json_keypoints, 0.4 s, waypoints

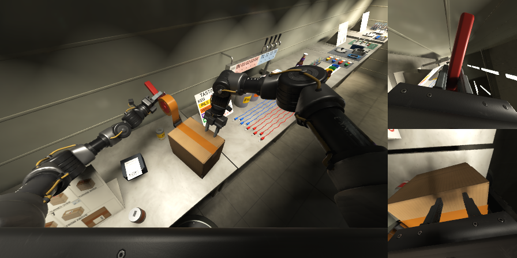R 569 -93 232, -15 14 -98, -68 -73 0, 48. L 752 198 343, 84 -53 10, -33 -34 88, 22. Base. Head 0 50. Camera 124 1 786, 64 0 -76, 0 -100 0
{"right": {"points": [587.1, -110.0, 349.7, 592.4, -68.1, 232.3, 545.9, -117.8, 232.2]}, "left": {"points": [650.9, 262.3, 330.6, 744.7, 191.0, 361.7, 758.5, 205.4, 324.6]}, "base": [0.0, 0.0, 0.000], "head": [0.001, 0.873]}

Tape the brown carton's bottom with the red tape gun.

{"right": {"points": [587.6, -110.4, 340.7, 592.7, -68.2, 223.4, 546.2, -118.0, 223.3]}, "left": {"points": [656.5, 265.8, 315.9, 754.7, 199.0, 335.6, 760.7, 205.5, 317.6]}, "head": [-0.001, 0.873]}
